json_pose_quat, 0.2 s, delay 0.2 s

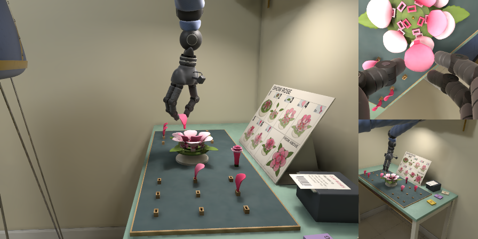R 703 -69 985, -11 14 -98, -92 -40 5, 36, tips 0 -30 176, 15 32 178, -15 24 177. Base. Camera 435 -926 1174, 28 93 -23, 96 -29 -2
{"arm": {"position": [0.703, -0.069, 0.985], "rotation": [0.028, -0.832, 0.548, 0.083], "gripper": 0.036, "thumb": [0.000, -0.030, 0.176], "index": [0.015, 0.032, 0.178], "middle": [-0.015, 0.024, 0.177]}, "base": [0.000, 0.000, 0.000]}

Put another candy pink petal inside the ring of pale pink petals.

{"arm": {"position": [0.703, -0.069, 0.954], "rotation": [0.027, -0.832, 0.548, 0.083], "gripper": 0.021, "thumb": [0.000, -0.023, 0.174], "index": [0.015, 0.022, 0.176]}}
